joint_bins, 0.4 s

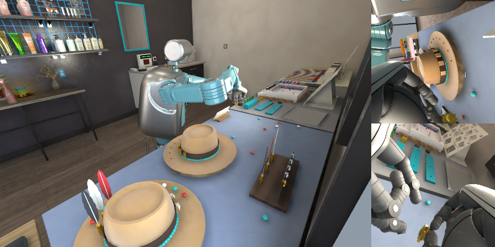R joints 121 49 -95 122 81 -60 58, 502 -106 966, -9 17 -98, 92 40 -1, 0, tips 18 38 106, 18 58 108, 6 45 63. L joints 81 19 -51 99 104 -73 -96, 483 -63 987, 38 -66 -64, 87 50 0, 20, tips 15 -22 124, 15 -71 126, 6 -43 74. Torso joints 185. Base. Camera 240 -1097 1320, -6 90 -44, 100 4 -6

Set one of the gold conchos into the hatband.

128 124 125 126 129 133 123 0 128 128 128 128 128 128 128 128 128 128 128 128 128 128 128 128 53 128 128 128 128 128 128 128 128 128 128 128 128 128
